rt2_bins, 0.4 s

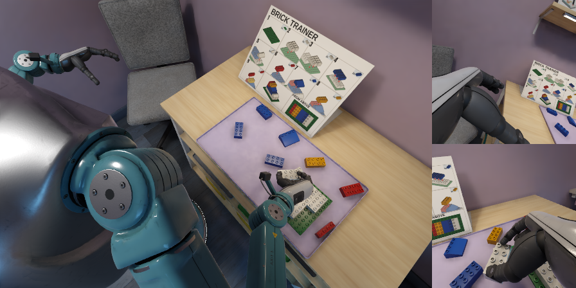R 317 -466 93, 67 29 -69, 40 -92 0, 30, tips 15 14 125, 16 74 126, 6 44 65. L 386 232 220, 5 -91 -41, -100 -2 -8, 96, tips 15 12 123, 21 -106 124, 4 -106 125. Base. Camera 22 -382 748, 41 24 -88, 41 -91 -5

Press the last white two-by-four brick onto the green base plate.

0 99 100 124 128 127 185 216 128 129 128 128 127 128 128 128 128 128 128 128 128 128 128 0 128 128 128 128 128 128 128 128 128 128 128 128
